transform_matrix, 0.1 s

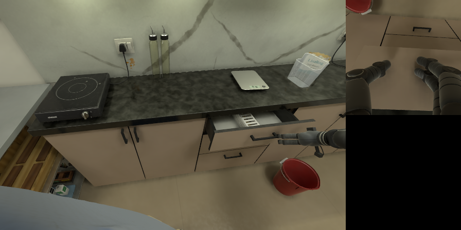R 876 -208 691, 45 41 -79, -67 75 1, 59, tips 0 -42 177, 15 41 178, -15 39 178. Base. Camera 123 38 1365, 58 39 -71, 55 -83 -1
matrix: -0.593 -0.667 0.451 0.876 -0.526 0.745 0.410 -0.208 -0.610 0.006 -0.793 0.691; gripper: 0.059; thumb: 0.000 -0.042 0.177; index: 0.015 0.041 0.178; middle: -0.015 0.039 0.178
base: 0.000 0.000 0.000

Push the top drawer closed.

matrix: -0.593 -0.663 0.458 0.913 -0.525 0.749 0.405 -0.172 -0.611 0.000 -0.792 0.690; gripper: 0.062; index: 0.015 0.040 0.178; middle: -0.015 0.042 0.179
